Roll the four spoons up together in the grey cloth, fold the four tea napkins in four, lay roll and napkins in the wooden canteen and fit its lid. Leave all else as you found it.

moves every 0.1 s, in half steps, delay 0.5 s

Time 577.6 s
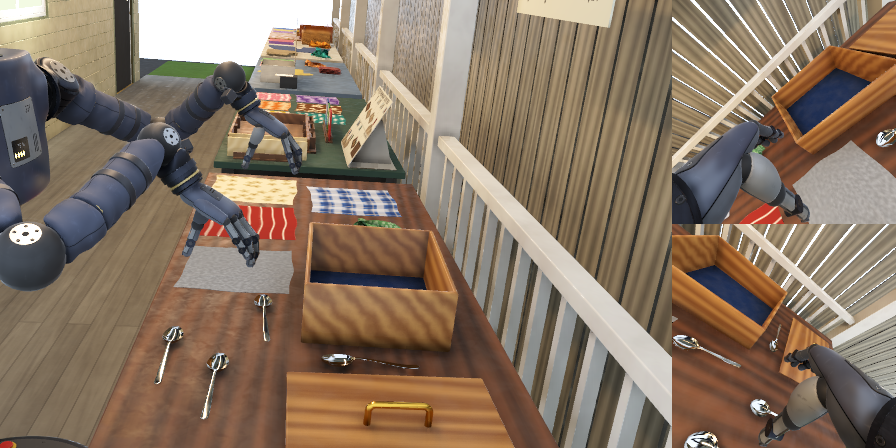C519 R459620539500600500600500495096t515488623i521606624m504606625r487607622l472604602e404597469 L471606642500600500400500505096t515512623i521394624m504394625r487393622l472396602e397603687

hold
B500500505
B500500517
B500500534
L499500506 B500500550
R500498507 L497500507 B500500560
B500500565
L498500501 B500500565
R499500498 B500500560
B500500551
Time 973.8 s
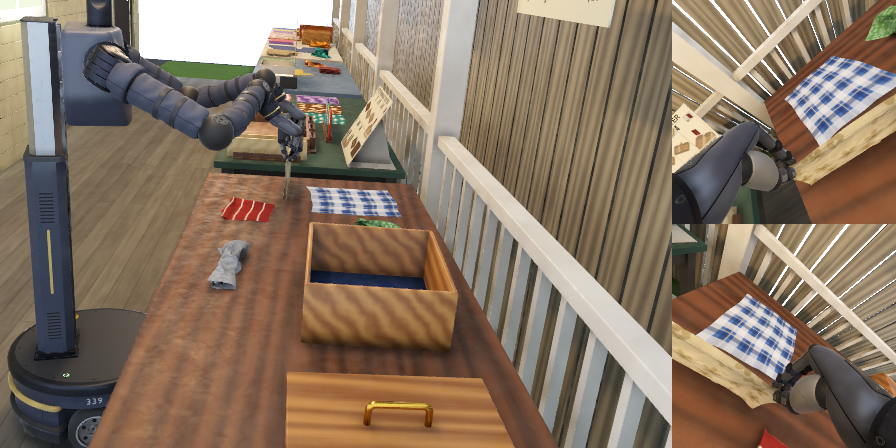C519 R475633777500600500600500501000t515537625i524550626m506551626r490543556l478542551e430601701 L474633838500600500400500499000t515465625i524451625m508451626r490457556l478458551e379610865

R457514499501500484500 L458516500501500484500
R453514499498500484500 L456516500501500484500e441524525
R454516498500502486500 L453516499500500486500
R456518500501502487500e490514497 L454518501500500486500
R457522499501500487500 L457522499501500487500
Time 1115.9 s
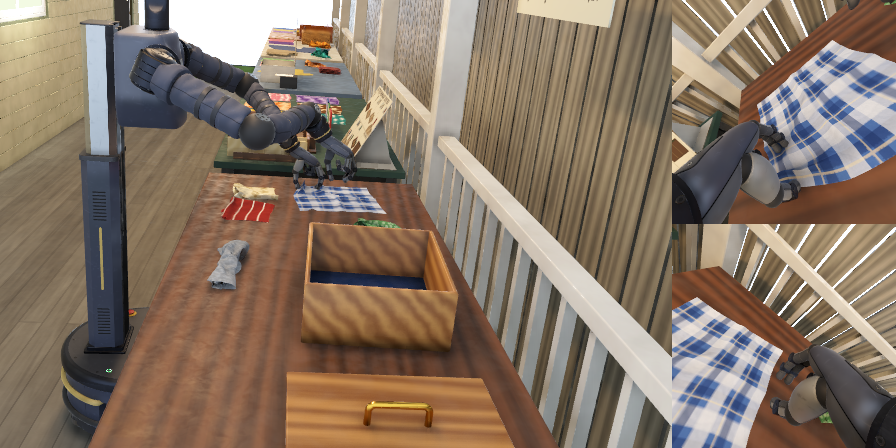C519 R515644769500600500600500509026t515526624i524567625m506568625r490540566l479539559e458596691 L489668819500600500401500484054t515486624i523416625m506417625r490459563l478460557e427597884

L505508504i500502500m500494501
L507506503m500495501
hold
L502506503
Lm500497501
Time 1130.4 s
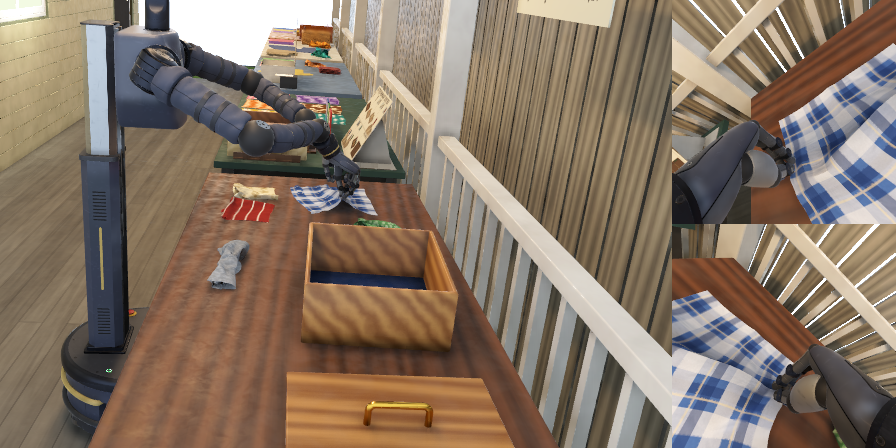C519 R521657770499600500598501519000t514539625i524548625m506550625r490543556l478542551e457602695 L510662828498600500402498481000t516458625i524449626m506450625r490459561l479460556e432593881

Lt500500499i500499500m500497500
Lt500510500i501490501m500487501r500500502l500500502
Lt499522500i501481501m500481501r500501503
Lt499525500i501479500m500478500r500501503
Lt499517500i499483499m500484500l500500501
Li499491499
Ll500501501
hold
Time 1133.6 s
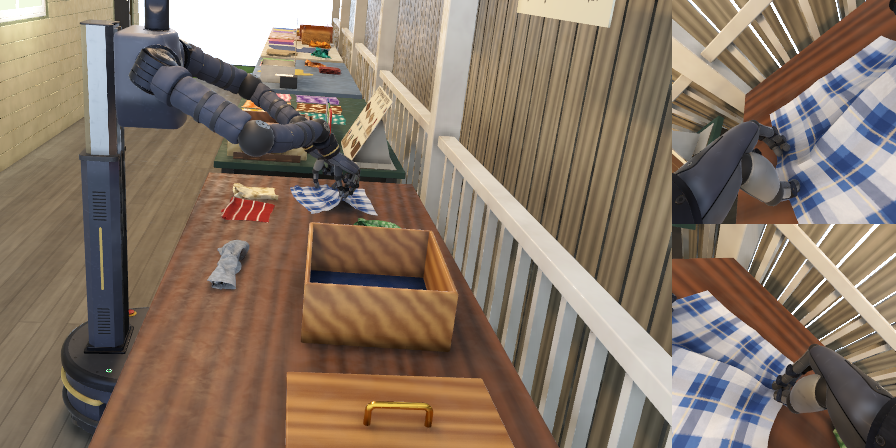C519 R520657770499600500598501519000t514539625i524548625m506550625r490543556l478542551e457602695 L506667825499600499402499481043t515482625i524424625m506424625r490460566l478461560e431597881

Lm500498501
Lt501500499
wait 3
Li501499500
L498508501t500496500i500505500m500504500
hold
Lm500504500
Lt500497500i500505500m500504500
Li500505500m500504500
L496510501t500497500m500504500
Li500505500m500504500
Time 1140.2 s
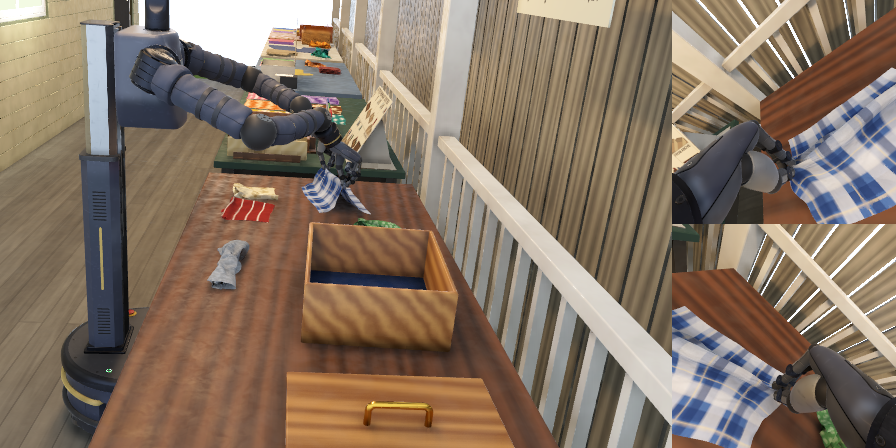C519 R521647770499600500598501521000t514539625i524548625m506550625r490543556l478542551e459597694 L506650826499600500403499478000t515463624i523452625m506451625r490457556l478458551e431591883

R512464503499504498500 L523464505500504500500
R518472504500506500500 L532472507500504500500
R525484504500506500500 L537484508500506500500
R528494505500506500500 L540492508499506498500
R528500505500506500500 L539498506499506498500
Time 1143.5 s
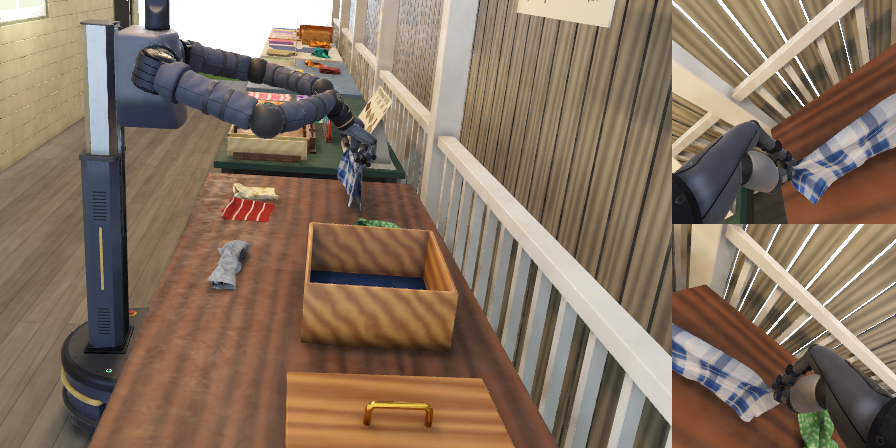C519 R532634772505600500599495511000t514539625i524548625m506550625r490543556l478542551e463590700 L525635829505600501401505488000t515463624i523453625m506451625r490457556l478458551e437582879

R455518495502500486500e483520476 L454520494502500486500
R457520494502500486500e483518476 L458522496502500486500
R457522494501500487500e482520481 L459522495502500489500
R458526496500500490500e482522486 L459524495500500490500
R460528496501500492500 L460528496500500490500
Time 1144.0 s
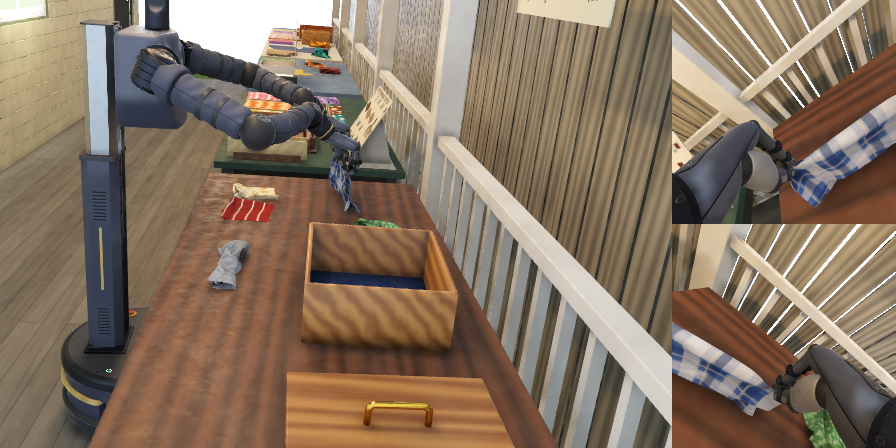C519 R522640771519598502598481511000t514538625i524548625m506550625r490543556l478542551e458597692 L515639828520598502403520489000t515463624i523453625m506451625r490457556l478458551e430587886

R462530495501500492500 L460530496501500492500
R462530495501500492500 L462530495501500492500e482518506
R462530495501500492500 L462530495501500492500e482516506
R462528495500500490500 L462528495501500492500
R462528495500500490500 L462530495501500492500
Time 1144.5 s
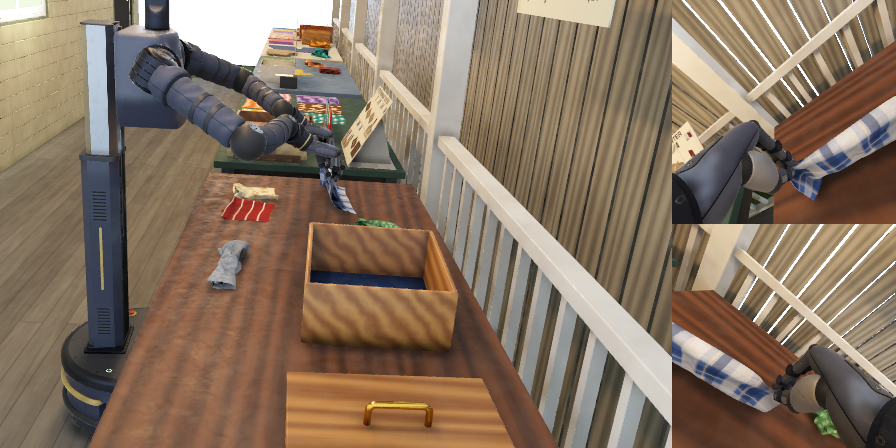C519 R510646770531595504594469510000t514538625i523548625m506550625r490543556l478542551e453603687 L504646827531595503406531489000t515463624i523453625m506451625r490457556l478458551e422594890

R462530495501500492500 L463530497500500490500
R462530495501500492500 L463530497500500490500
R465528496501500492500e485518496 L462528495501500492500
R466526497500500493500 L465526496503500493500
R470522497500500493500 L470524499503500493500
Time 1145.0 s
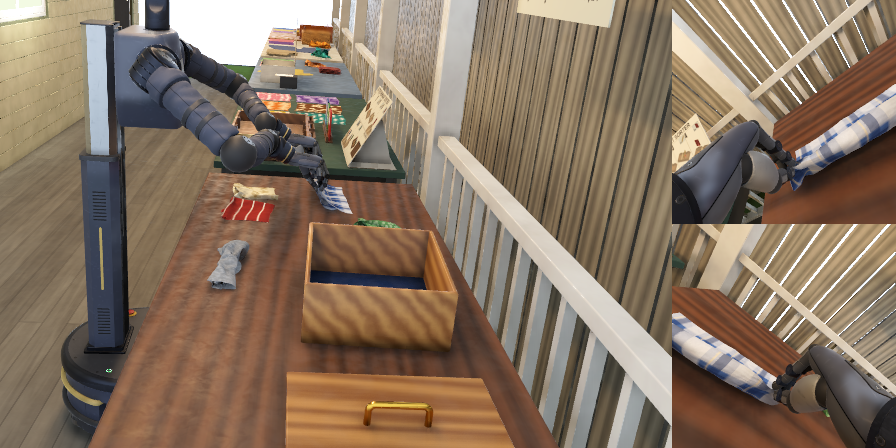C519 R501653769538592505592461510000t514538625i523548625m506550625r490543556l478542551e447610684 L494653826538592504408539490000t515463624i523453625m506451625r490457556l478458551e417599892

R474520499501500494500 L476520497500500493500e489510498
R479516498501500494500 L479516498499500496500
R483514497 L484512499500500497500
R490510497500500497500 L489510498500500497500
R496504498 L494506499
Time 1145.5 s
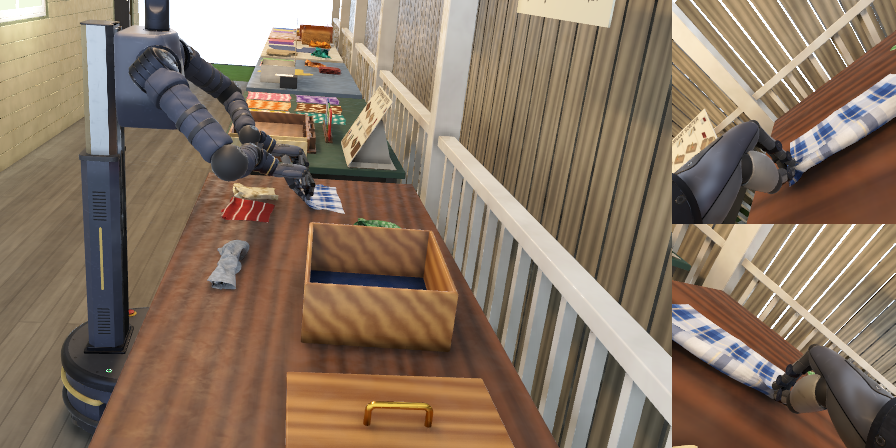C519 R490661768546588505588453510000t514538625i523548625m506550625r490543556l478542551e442616682 L484661825547588505412547491000t515463624i523453625m506451625r490457556l478458551e411606892

hold
hold
hold
Lt501488496i500502499m500502498r500501502l500501501
Lt501499498i501490501m500492499r500501504l501501503
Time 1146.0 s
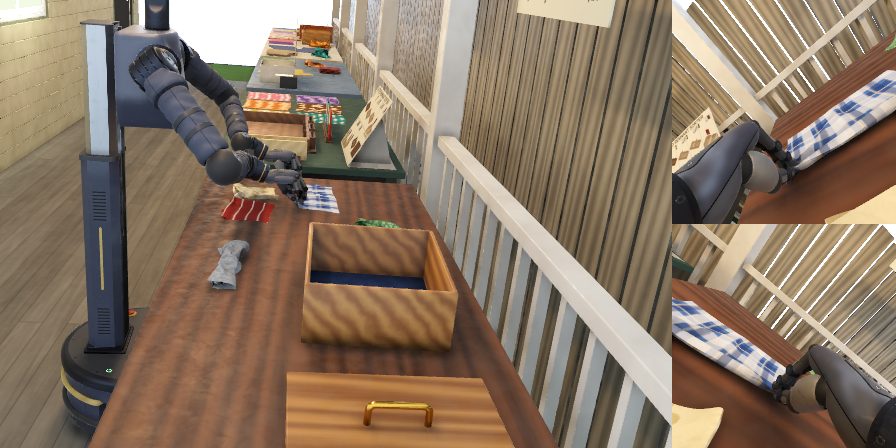C519 R486665767550586506586450509000t514538625i523548625m506550625r490543556l478542551e439619682 L479664824550586505414550491000t515463624i523453625m506451625r490457556l478458551e408609892

Lt500507500i501483501m500485500r500503507l501502507
Lt500509500i501483500m500485500r500502508l501502504
Li500488499m500490501l500501502
Li500496500r500500502l500500502
Lt500501500r500500501l500500502
hold
Ll500500501
Ll501500501
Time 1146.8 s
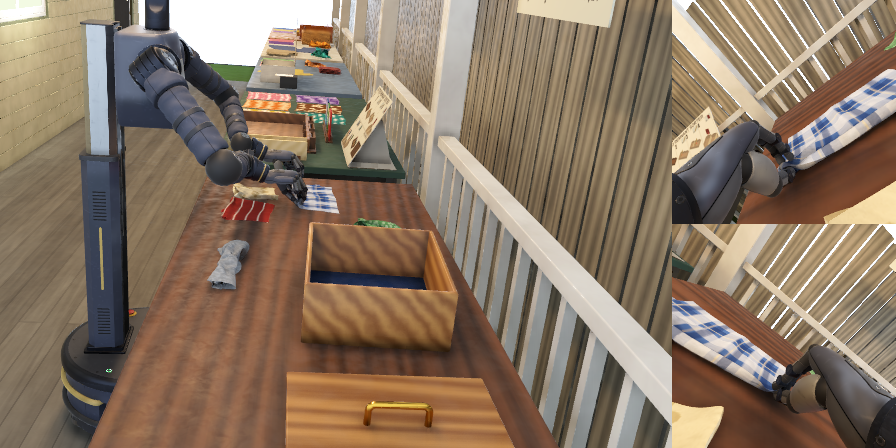C519 R486665767550586506586450509000t514538625i523548625m506549625r490543556l478542551e439619682 L479665824550586505414550491008t515465624i524442626m506441624r490459561l479460556e408609892

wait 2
Rt502519493i498494497m499494497r500500501
Rt502508497i500503500m500503499r500500503l501498502
Rt501495498i501513501m500512500r500498509l500499504
Rt501491499i501515501m500515501r500499506l500498505
Rt501489500i500517499m500514501l500499504
Ri500510499m500506500r500500502l500500502
Rt500498500i500504500l501500502
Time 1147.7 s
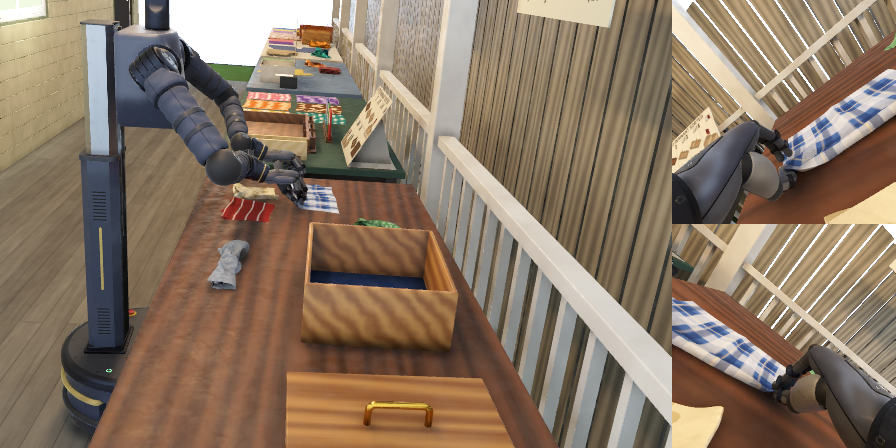C519 R486665767550586506586450509000t514538625i523547625m506550625r490543556l478542551e439619682 L479665824550586505414551491021t515471624i524435625m506435625r490460566l479461559e408609892

Rm500499500
Rr500500502l500500502
Rr500499501l500500502
Rr500499501
hold
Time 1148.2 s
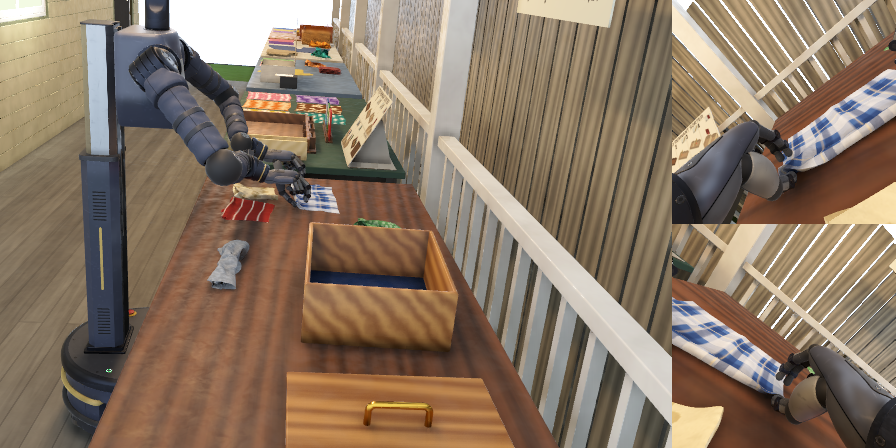C519 R486665767550586506586450509021t515529624i524565625m506566625r490541563l478539557e439619682 L479665824550586505414551491021t515471624i524435625m506435625r490460566l479461559e408609892

hold
R493496500498500501500 L494496499501500502500
R486492498498500504500 L486492498501500504500
R483486497500498507500 L480486497499500506500
R483478497500498510500 L478478496499500508500
R486466498498496514500 L483466497499504516500
R493456497496492518500e521468485 L492456499500508520500
R500452500494486519500e526456481 L500452500500514520500e509450523
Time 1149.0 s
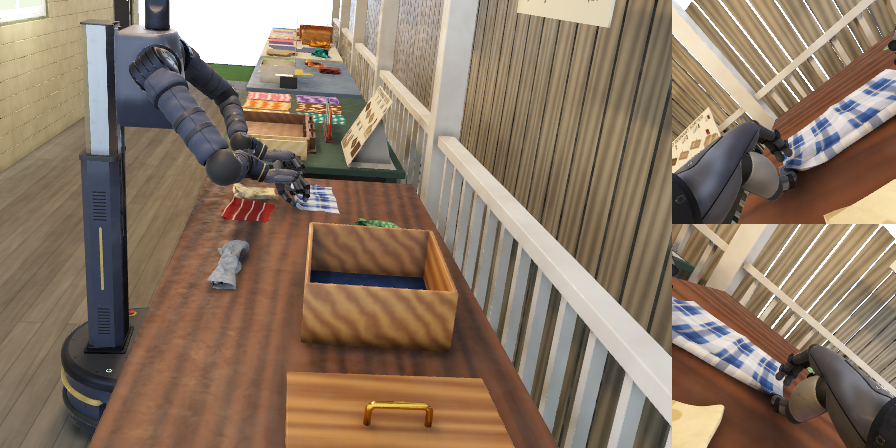C519 R485664767550587505586450510021t515529624i524565625m506565625r490540566l479539559e439619682 L479665824550587506414550491021t515471624i524435625m506435625r490460566l479461559e408609892

R504454502495482521500e523454481 L507454500501518522500e511444522
R504462502494476519500e519452479 L519460499501524519500e508446519
R506470505493472515500 L526470499503528515500
R509478506494470512500 L532476499505530514500
R509482506493468510500 L534480500505530514500
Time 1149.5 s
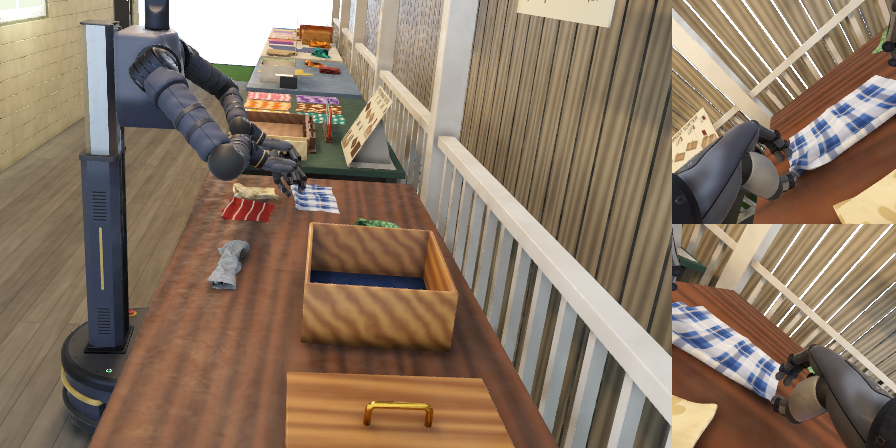C519 R481656766538593506591462515021t515529624i524565625m506565625r490540566l479539559e441615679 L474656823538593503408538494021t515471624i524435625m506435625r490460566l479461559e407604895

R508482504493468510500 L536482499504530512500
R508482504494470512500 L536484499504532512500
R509482506494470512500 L533482498504532512500
R509482506493470510500 L533482498504530512500
R509484506493470510500e517456500 L536482499504530512500e531454485
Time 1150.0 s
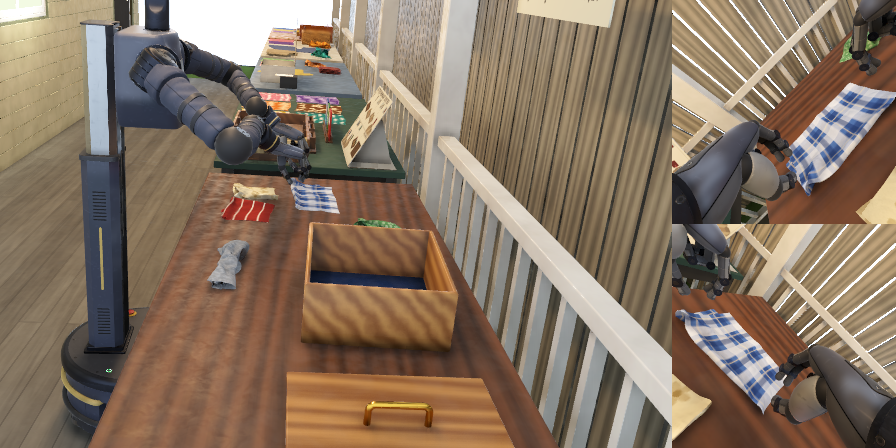C519 R482647768522597507589478540021t515529624i524565625m506565625r490540566l479539559e446603673 L480647823523597499404522519021t515471624i524435625m506435625r490460566l479461559e410590900

R507484507494470512500 L536482499504530512500
R507484507494472512500 L533484498504530512500
R506484505494474509500 L528486497503526510500
R505488504495480506500 L522488499503520508500
R502492503496486505500 L514492500503514505500
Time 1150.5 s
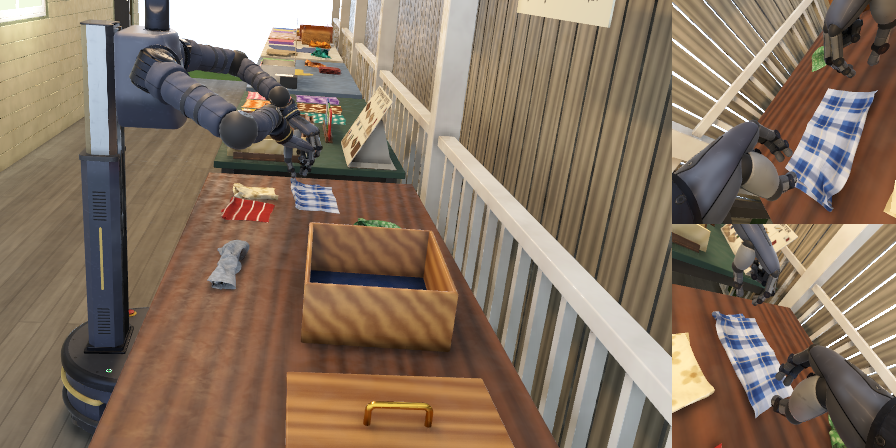C519 R484642769510599504574490566021t515529624i524565625m506565625r490540566l479539559e449592671 L489642823511599498413510547021t515471624i524435625m506435625r490460566l479461559e416580899

R500494503500492503500 L506494498502508503500
hold
R500500500
hold
R498502501500498500500t500495500i500504500m500505500 L500502500500502500500t500505500i500495500m500496500
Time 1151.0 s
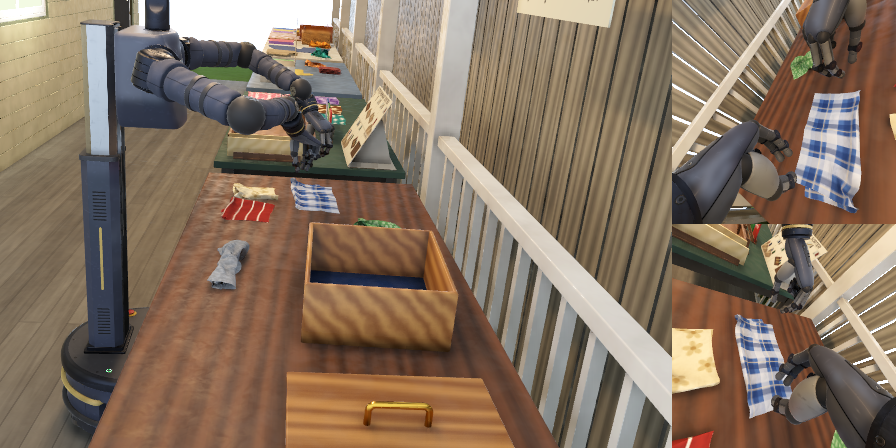C519 R485639770501600500557500582021t515529624i524565625m506565625r490540566l479539559e453583672 L497638822501600500426501567021t515471624i524435625m506435625r490460566l479461559e424571895

R497506507500490500500t500490500i500509500m500510500 L505506494498510501500t500509500i500491500m500491500
R496510515500480500500t500491500m500509500 L511510485498520501500
R497514520499472498500 L516514481498528501500
R495518521499470498500 L515516480498532501500i500498500e527518473
R493518525502468499500 L516516478500534500500e528520470
R492518523502468499500 L516516478500534500500e528526467
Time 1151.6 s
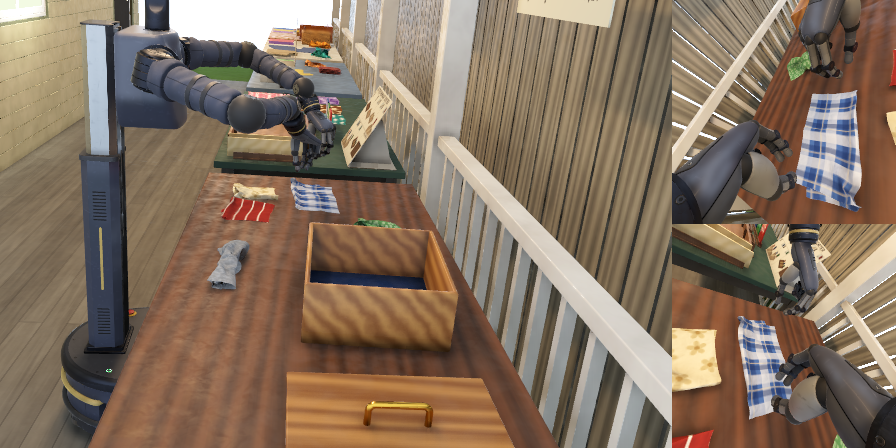C519 R485638771500600500555500584022t515528624i524566625m506565625r490540566l479539559e453582673 L497638822500600501428500569023t515472624i524435625m506434625r490460566l479461559e425571894

R494518522499468498500 L515518477498534501500e527528466
R495518523499468498500 L516518478498534501500e529526462
R495520528500470500500 L516520474500534500500e530522459
R495524531500472500500 L512524469500532500500
R497530534499478498500e514514540 L507530465500524500500
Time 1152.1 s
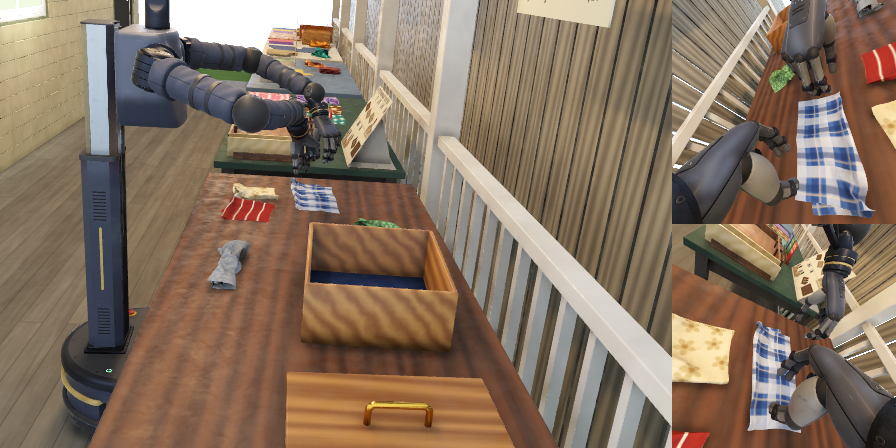C519 R484642776501600500532500595039t515520624i524574625m506574625r490540566l479539559e456582677 L501642817499600500448500586039t515480624i524426625m506426625r490460566l479461559e431575888

R499536540499486498500e513514545 L502536462500518500500
R500538542500490500500 L498540460500514500500
R502540540500492500500 L498542460502510499500
R503540532 L497542465502508499500
R502538523499496498500 L497538475
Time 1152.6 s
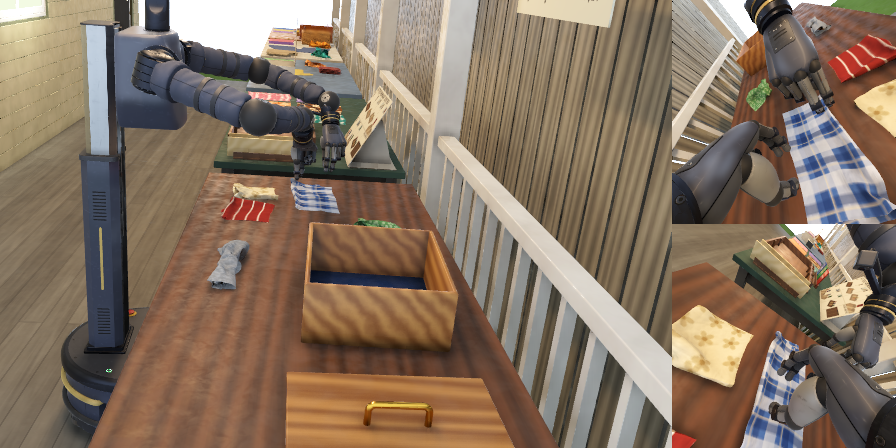C519 R482648784502600500503500600040t515520624i524574625m506574625r490540566l479539559e459586685 L505647810497600499478500598039t515480624i524426625m506426625r490460566l479461559e440583876

R501534512 L499534488500502500500
R499528506 L500530497
R500522500 L499524498
R500516500 L500516500
hold
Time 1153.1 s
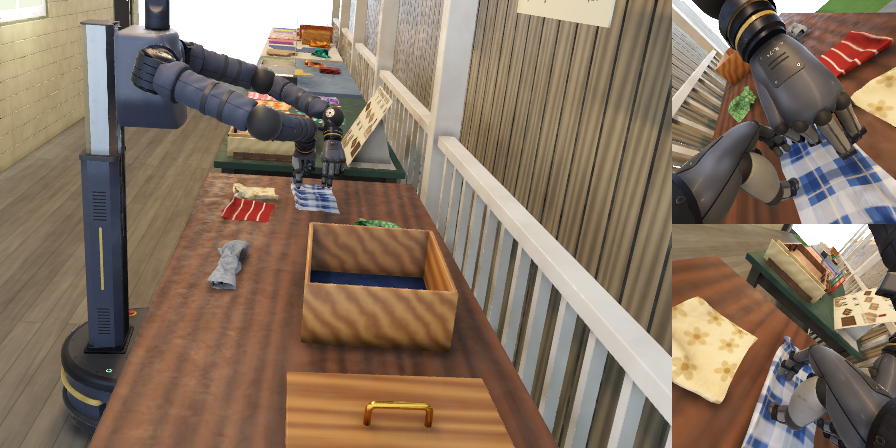C519 R483659794502600499493501600040t515520624i524574625m506574625r490540566l479539559e462592698 L505659799497600500491500600039t515480624i524426625m506426625r490460566l479461559e444589865

hold
hold
R499500498 L500500500
R499504498 L500504500
L499506498
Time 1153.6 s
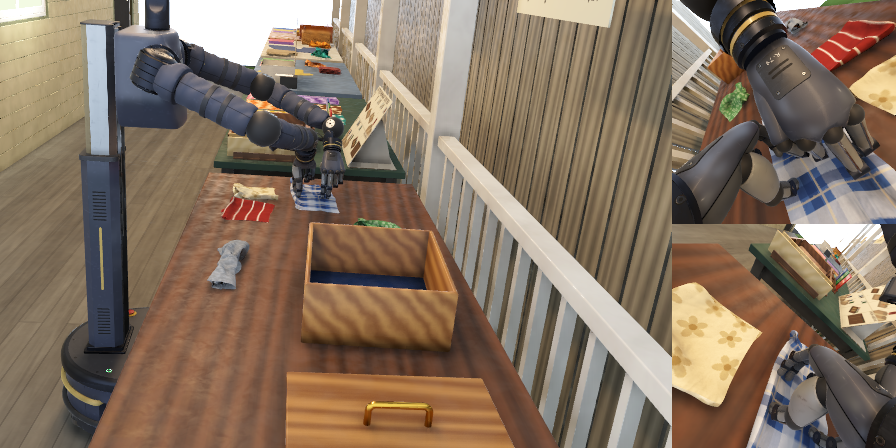C519 R483666796503600499492501600040t515520624i524574625m506574625r490540566l479539559e461596701 L505666798497600500492500600039t515480624i524426625m506426625r490460566l479461559e444594862

R500502500
R500502500 L500502500
R500504500 L500504500
L500506500
L500510500
R502506499
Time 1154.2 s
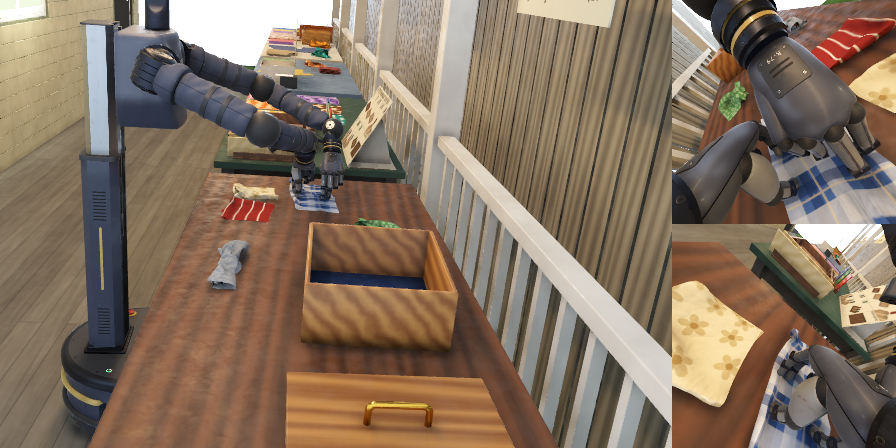C519 R483667796503600499492501600040t515520624i524574625m506574625r490540566l479539559e461597701 L505667798497600500492500600039t515480624i524426625m506426625r490460566l479461559e444595861

Lm500499501
Ri500501500
hold
hold
Li500499500m500498501
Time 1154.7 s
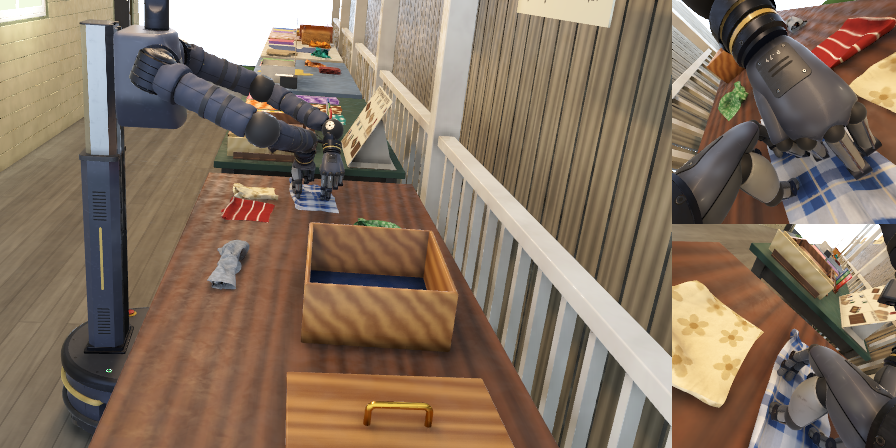C519 R483667796503600499492501600039t515520624i524574625m506574625r490540566l479539559e461597701 L505667797498600500492500600039t515481624i524427625m506427625r490460566l479461559e444595861

Li500498500
Lt501499501
Lm500498502
Rt500505500i500496500m500495500 Lt500495500i500504500m500504501
L498508501t500494500
R502506499m500495500 Li500505500m500505500
Rt500504500i500496500m500495500 Lt500495500i500505500m500505500
Ri500496500m500495500 L500510503t500495500m500505500
Rt500503500m500495500 Lt500494500i500505500m500505500
Rt500504500i500496500m500495500 Li500505500m500505500
R502506499t500504500i500496500m500495500 Lt500494499i500505500m500505500
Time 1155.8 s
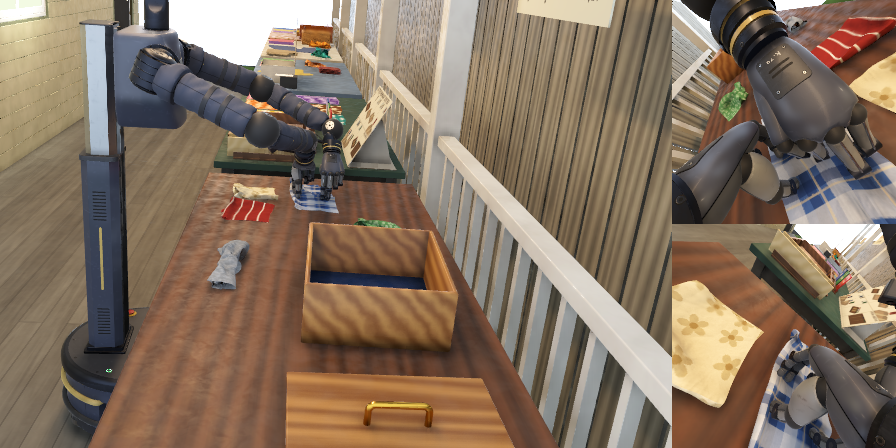C519 R483667796503600499492501600034t515523624i524572625m506571625r490540566l479539559e461597701 L505667797498600500492500600035t515478625i524428625m506429625r490460566l479461559e444595861

Rt500504500m500495500 L500508500t500493499i500505500m500505500
Rt500504500i500496500m500495500 Li500505500m500505500
Rt500504500i500496500m500495500 Li500505500m500504500
R500508497t500504500i500496500m500495500 L498508501t500496500i500505500m500504500
Rt501505500i500495500m500495500 Li500505500m500504500
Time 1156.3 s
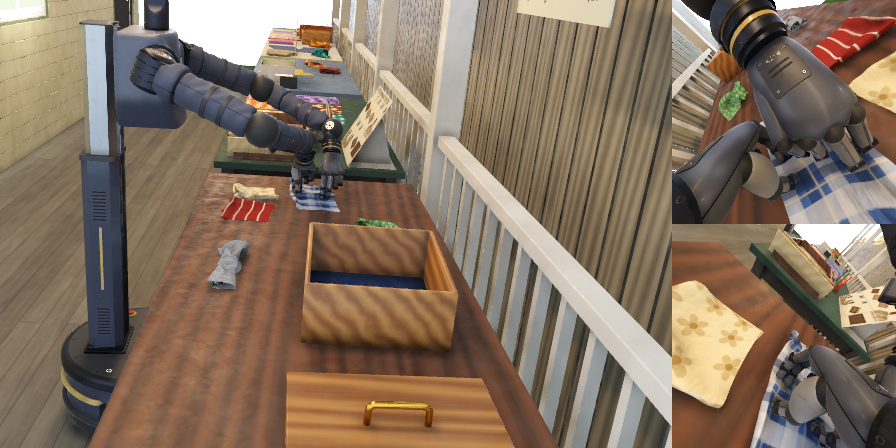C519 R483667796503600499492501600024t515527624i524568625m506564625r490540566l479539559e461597701 L505667798498600500492499600023t515474625i524435625m506436625r490460566l479461559e444595861

Rt501505500i500495500m500495500 L500510503t500496500i500505500m500504500
R500506497t501505500i500495500m500495500 Lt501494500i500506500m500505500
Rt501505500i500495500m500494500 Lt501498500i500506500m500501500
Rt501506500i500495500m500494499 Li499507499
R502508499t500503500i499494500m500498499 L500510503t501492498i499504499m500503499
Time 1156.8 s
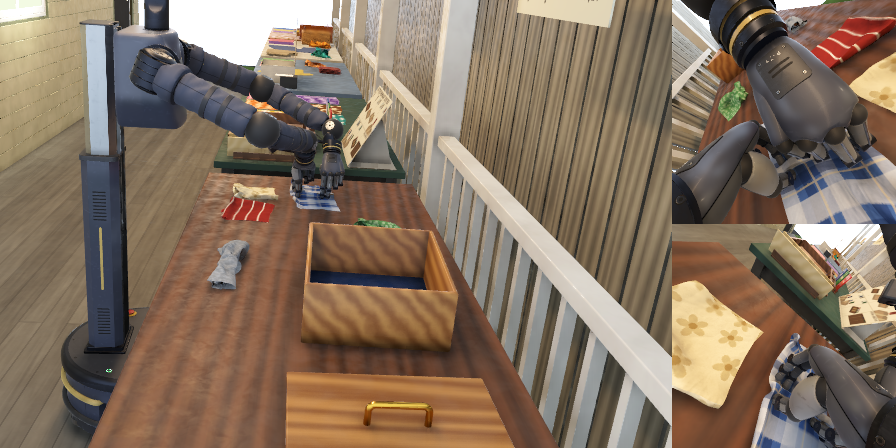C519 R483667796503600499492501600013t514532624i524564625m506556625r490540566l479539559e461597701 L505667797498600500492500600010t515468624i524442625m506443625r490460566l479461559e444595861

Ri499494500 Lt501486496i498506497m499507497r500499498l500500499
Ri499493500 Lt502480494i497507497m499510496r500500497l500500497
Rt501502499i500492499 Lt502478492i498508496m499510495
Rt501509497i499495498m499496498 Lt502478493i498506497r500500497
Rt502516495i498493497m499493497r500500498l500500499 Lr500500497l501499498
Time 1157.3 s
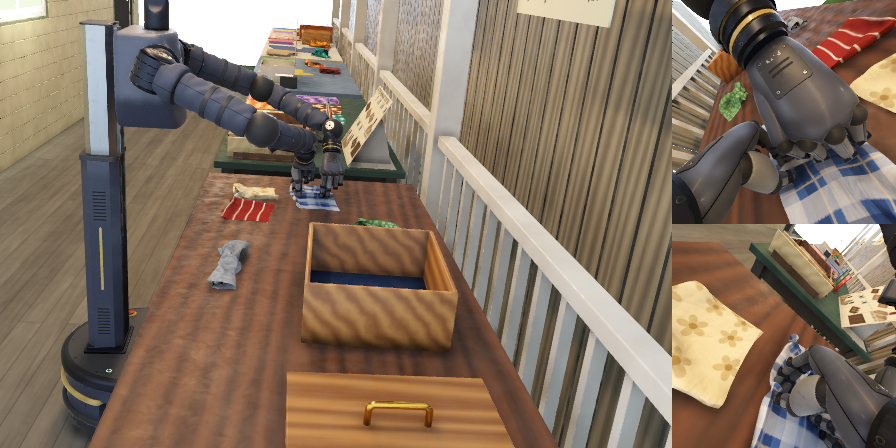C519 R483667796503600499492501600005t515535625i524557626m507552627r490540566l479539559e461597701 L505667797498600500492500600007t515468625i525448626m507444626r490460566l479461559e444595861

Rt503522493i497492497m499490496r500500497l501500497 L500508503m499510496l501499498
R500508497t503523492i497491496m499490495 Lr500500497l501499498
Rr500500497 Ll500500498
Rr500500497l500500498 Li499506497r500499497l500500498
Rl500500498 Lt503478492l500500498
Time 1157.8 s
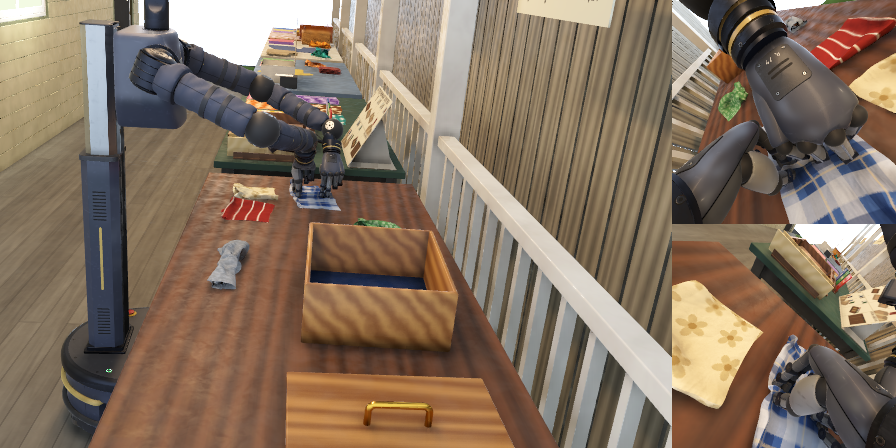C519 R483667796503600499492501600002t514534626i525551626m507552626r490540566l479539559e461597701 L505667797498600500492500600002t515467625i523452625m507446625r490460563l479460556e444595861

Rr500500497l500500498 Lr500499498
Rr500500497l500501498 L500510503r500499498l500499499
R500510497l500501498 Lt504478493l500499499
Rr500501498l500501498 Lm499507497r499499499
Rl500501498 L502510503r499498499
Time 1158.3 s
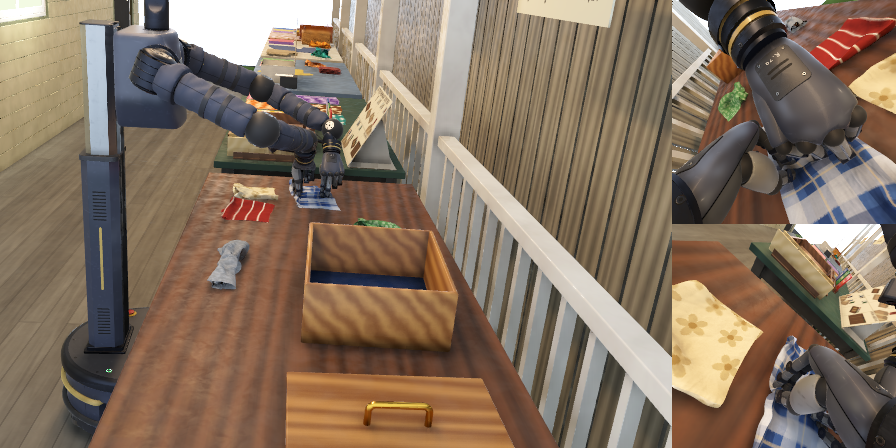C519 R483667796503600499492501600000t514538625i523550625m506550626r490540562l479539556e461597701 L505667797498600500492500600002t514467625i523453625m507446626r490460559l479460553e444595861

Rr499501499 Li498506498
Rr499501499 Lm499508497
Rl500501499 Lm500508496
Rr500501499 Lt505479493
Rr500501499
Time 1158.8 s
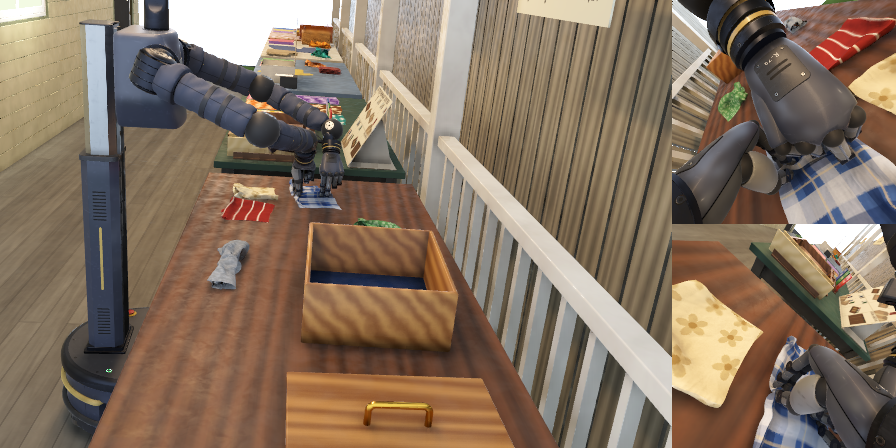C519 R483667796503600499492501600000t514538625i523550625m506550626r491540558l479540553e461597701 L505667797498600500492500600000t511465625i523454624m506449625r490459556l478459551e444595861

R500508497r500502499 Lt505479493
Lm498509496
hold
hold
Lt505479493
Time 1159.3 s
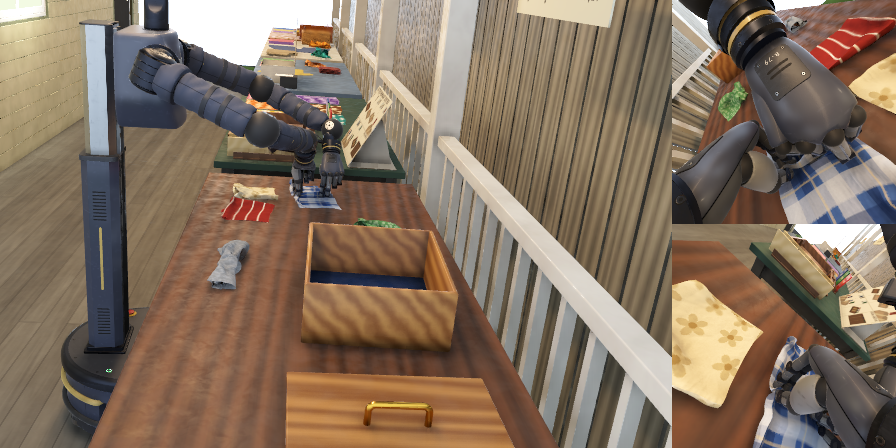C519 R483667796503600499492501600000t514538625i523550625m506550626r490541557l478542551e461597701 L505667797498600500492500600000t512464625i524452625m507449625r490457556l478458551e444595861

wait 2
R500502497 L502504503
R500496497 L502496503
R500488497 L501486502
R499478498501500502500 L501476502t505479492i496509496
R498468501 L500468503
R498462501 L498462501
R500460500 L501458502
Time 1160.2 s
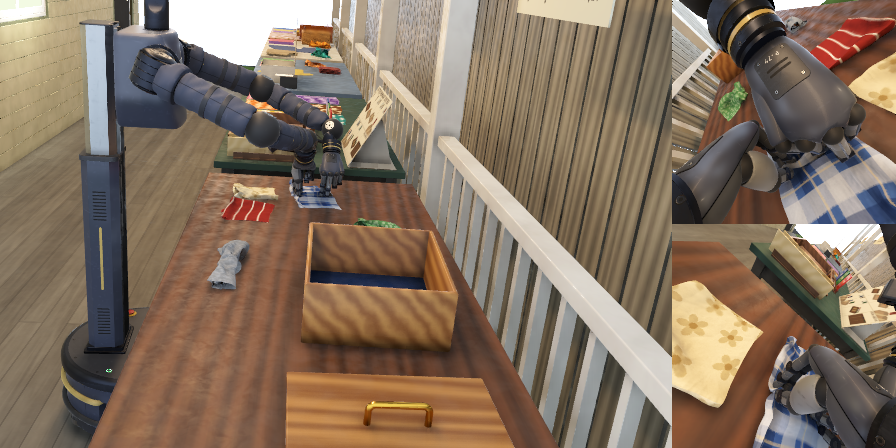C519 R483667796503600499492501600000t514539625i523550625m506550625r490543556l478542551e461597701 L505667797497600500492500600000t512464625i525452625m507449625r490457556l478458551e444595861

R500458500 L501456502503500500500
R500456503501502502500 L499456506
R497454507 L500454510503500500500e504468512
R498456511503500500500 L500456510503500500500e504470509
R499456516504500499500 L499456513503500500500e503472510
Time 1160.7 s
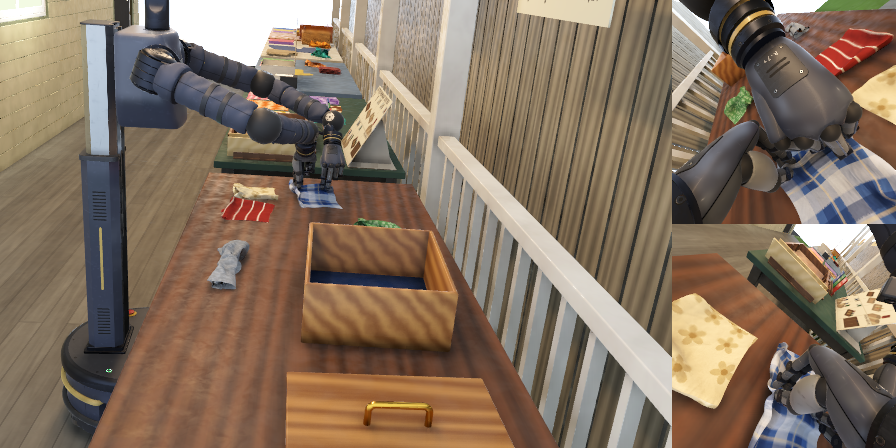C519 R483660796502600499492501600000t514539625i523550625m506550625r490543556l478542551e462594699 L505660798497600500492500600000t512463625i524452625m506448626r490457556l478458551e444592864

R499458516506500501500 L499458516506502501500
R499458516506500501500e506480505 L500458517506500501500
R497458517506500501500 L499458516506500501500
R497460520506500501500 L498458518506500501500
R497464524508500501500 L497464524508500501500
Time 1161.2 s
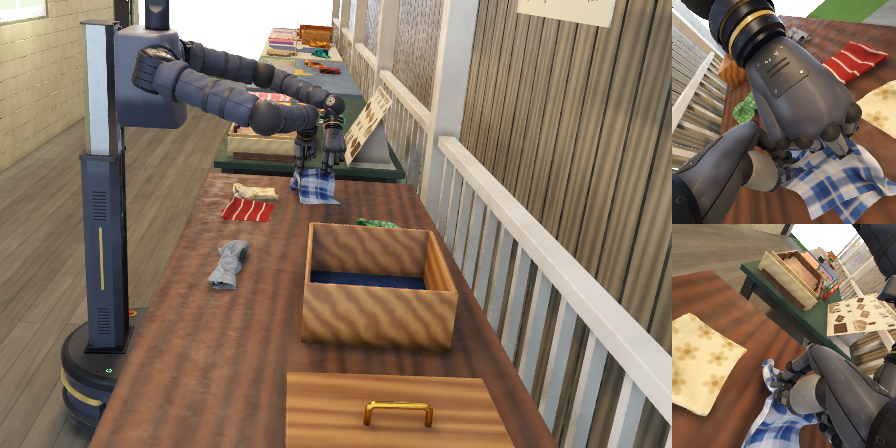C519 R483647798502600501492499600000t514539625i523550625m506550625r490543556l478542551e463588698 L505647800497600503492497600000t512463625i524452625m506448626r490457556l478458551e445584867

R498470528513500501500 L498468531513500501500
R497480534518500502500 L498478536518500502500
R495488538521500502500 L498488538521500502500
R495496541521500502500 L496498540521500502500
R496502542521500502500 L496502542522500504500e501474502
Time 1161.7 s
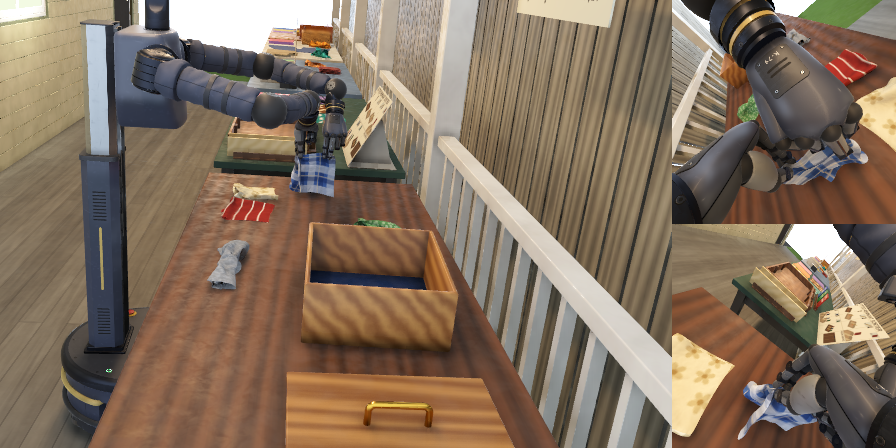C519 R483635803502600507492493599000t514539625i523550625m506550625r490543556l478542551e464584700 L505635805497600508492491599000t512463625i524452625m506448626r490457556l478458551e444577870

R498506541523500501500e493534515 L497504544524500503500
R498506541524500503500e490534514 L496504540523502501500
R497504537521502502500 L497504534521502502500
R496504532518502502500 L497504534518500502500
R498504528517500500500 L498502528516500501500
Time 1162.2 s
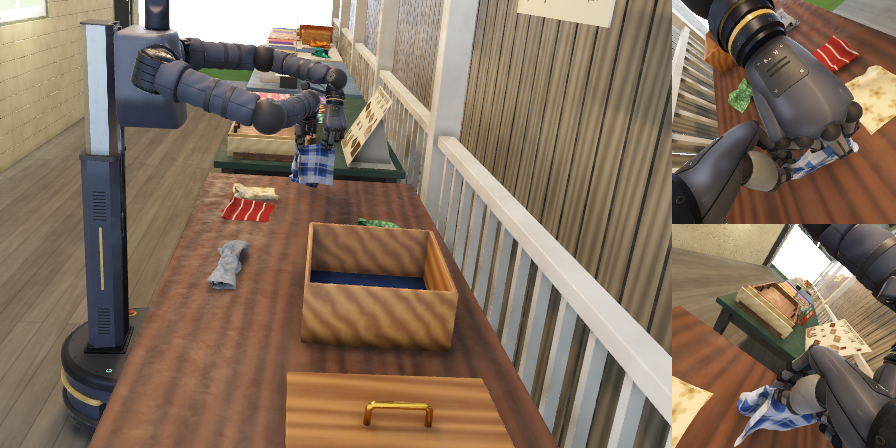C519 R482631813500597522492478597000t514539625i523550625m506550625r490543556l478542551e464588703 L504631815495597524492476597000t512463625i524452625m507448626r490457556l478458551e444570872

R496504522513500501500 L497502524513500501500
R497502517510500500500 L499500516510500500500
R498502511507500500500 L498500511507500500500
R499500506
L501500502501500502500
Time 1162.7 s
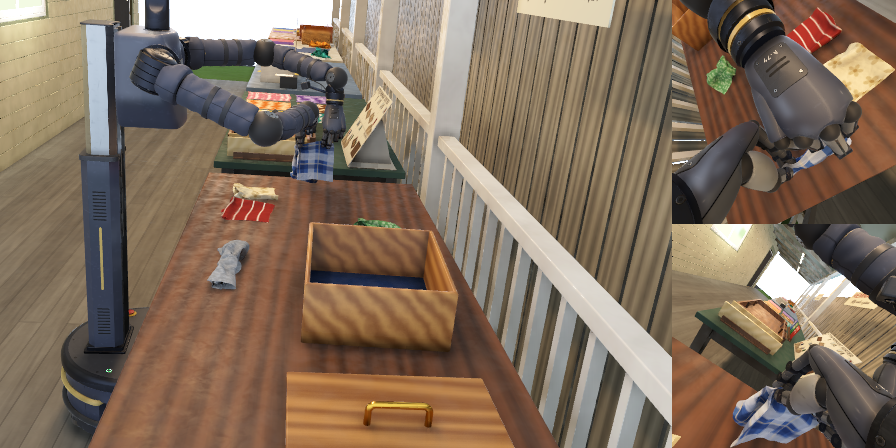C519 R481632825499590543494457590000t514539625i523550625m506550625r490543556l478542551e462597707 L503632828494589545493455589000t512463625i524452625m507448626r490457556l478458551e444565872

hold
hold
hold
hold
hold
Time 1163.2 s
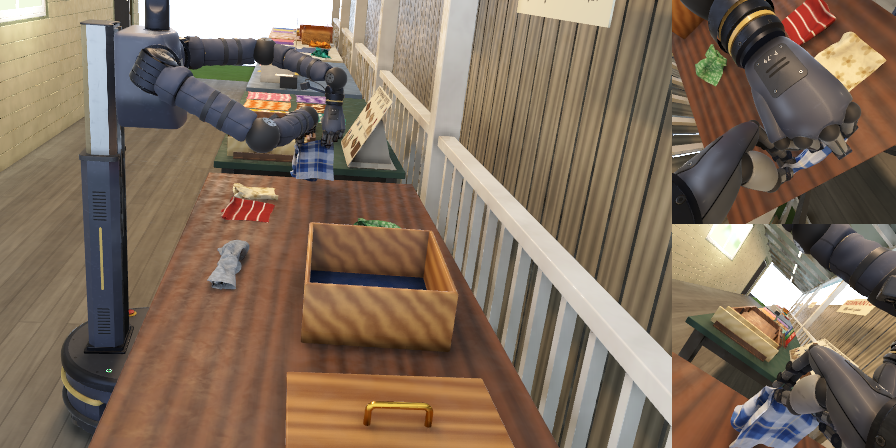C519 R481632829498587549494451587000t514539625i523550625m506550625r490543556l478542551e460603710 L502632831493586551493449586000t512463625i524452625m507448626r490457556l478458551e444564872

hold
hold
hold
hold
R499506496 L499506496
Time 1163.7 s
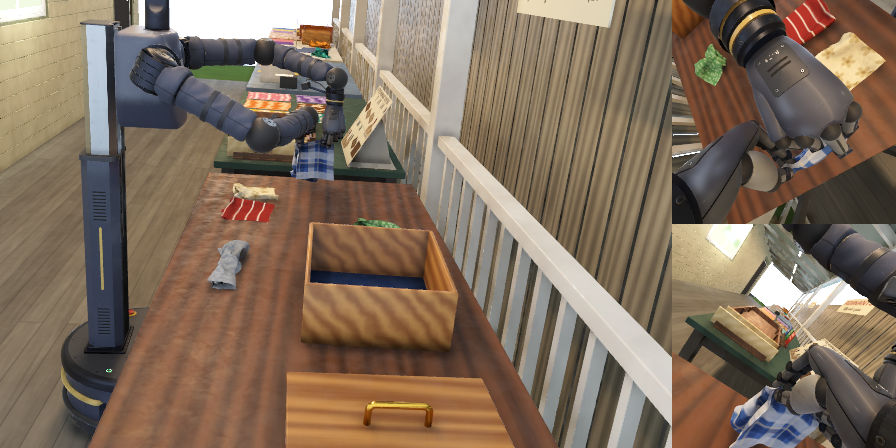C519 R481632829498587549494451587000t514539625i523550625m506550625r490543556l478542551e460603710 L503632831493586551493449586000t512463625i524452625m507448626r490457556l478458551e444564871

R499512491503500500500 L499512488502500499500
R498518484 L500518483
R500522480504500499500 L502522479504500499500
R500528476 L501528474506500501500
R500530473506498501500 L501530470
R502528464 L502526464504500499500
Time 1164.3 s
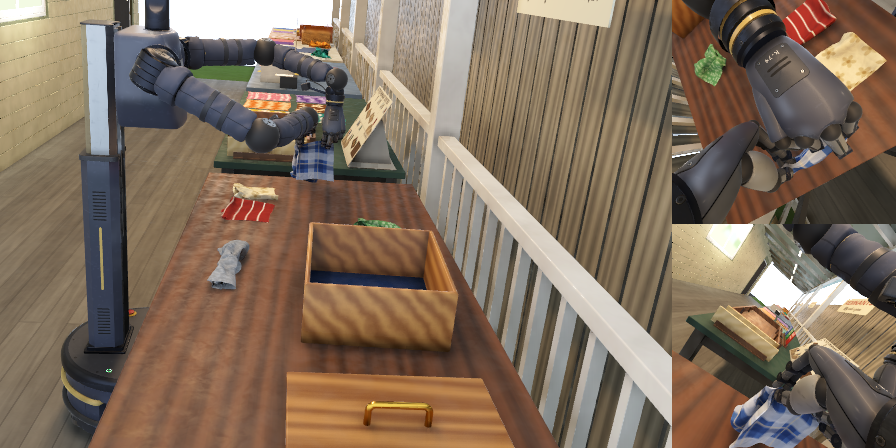C519 R481633828498587549494451587000t514539625i523550625m506550625r490543556l478542551e460603710 L502633831493586551493449586000t512463625i524452625m507448626r490457556l478458551e444564871

R502524459503500500500 L502522459
R502516454 L503516453
R503508453e488502462 L504508450
R503504453e489498461 L505504452
R502504452e486500460 L503502453
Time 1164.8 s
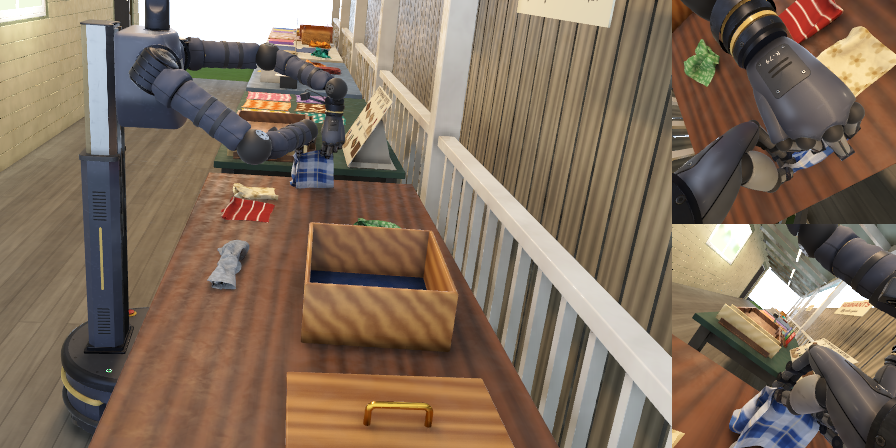C519 R481640822498585553493447585000t514539625i523550625m506550625r490543556l478542551e455610705 L503640824493584554493446584000t512463625i524452625m507448626r490457556l478458551e447568866

R504504450e483502463 L502502452
R502504452e484500464 L504502450
R503504453 L504504450
R503506453 L505506452e509502457
R503510453 L503510453
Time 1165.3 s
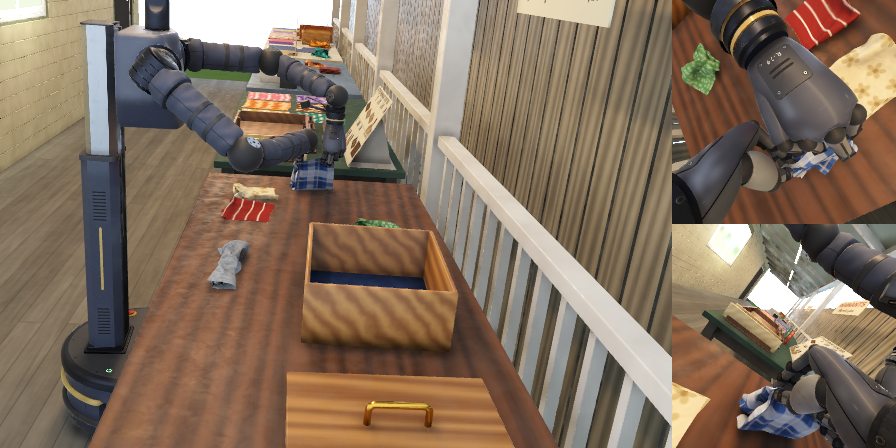C519 R482643809498584554493446584000t514539625i523550625m506550625r490543556l478542551e451613695 L504643811493583555493445583000t512463625i524452625m507448626r490457556l478458551e451570856

R503514453 L505512455
R503522456 L504520458
R505524459 L504526460
R503532463497500500500 L503530463497502500500
R501534467 L503532466496502498500
